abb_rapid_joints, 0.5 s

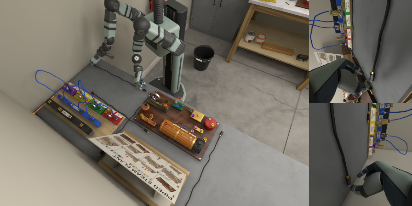R joints 140 -5 11 119 32 25 -21, 538 -247 37, 21 -61 -76, 95 32 0, 14, tips 13 21 105, 13 58 105, 5 37 62, -8 34 56. L joints 140 -15 40 132 69 -10 34, 377 207 37, -21 61 -77, -95 -32 0, 14, tips 13 -21 104, 13 -58 105, 5 -36 62, -9 -34 56. Torso joints 651. Base. Camera 722 844 994, -29 -43 -86, -78 62 -5
T_ROB_R: MoveAbsJ [139.6,-4.7,11.1,119.0,31.7,24.7,-21.1], vmax, fine, tool0;
T_ROB_R: g_MoveTo 14.2;
T_ROB_R: Set_thumb [12.7,20.5,104.6];
T_ROB_R: Set_index [12.8,57.9,105.1];
T_ROB_R: Set_middle [5.1,36.7,62.3];
T_ROB_R: Set_ring [-8.2,33.9,55.8];
T_ROB_L: MoveAbsJ [139.7,-14.7,40.4,132.3,68.8,-10.1,34.3], vmax, fine, tool0;
T_ROB_L: g_MoveTo 13.8;
T_ROB_L: Set_thumb [12.6,-20.9,104.2];
T_ROB_L: Set_index [12.8,-58.2,105.1];
T_ROB_L: Set_middle [5.5,-36.3,62.2];
T_ROB_L: Set_ring [-8.6,-33.5,55.6];
Set_torso [650.7];
Set_base [0.0,0.0,0.0];

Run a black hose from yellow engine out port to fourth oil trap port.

T_ROB_R: MoveAbsJ [135.2,-5.3,10.2,118.8,31.7,29.2,-20.4], vmax, fine, tool0;
T_ROB_R: Set_thumb [12.6,20.6,104.6];
T_ROB_R: Set_index [12.7,57.8,105.1];
T_ROB_R: Set_middle [5.0,36.8,62.0];
T_ROB_R: Set_ring [-8.2,33.4,55.3];
T_ROB_L: MoveAbsJ [133.5,-16.1,39.2,130.5,70.8,-7.8,37.0], vmax, fine, tool0;
T_ROB_L: g_MoveTo 14.0;
T_ROB_L: Set_thumb [12.6,-21.0,104.2];
T_ROB_L: Set_index [12.7,-57.8,105.1];
T_ROB_L: Set_middle [5.4,-36.4,62.6];
Set_base [0.1,0.1,0.0];
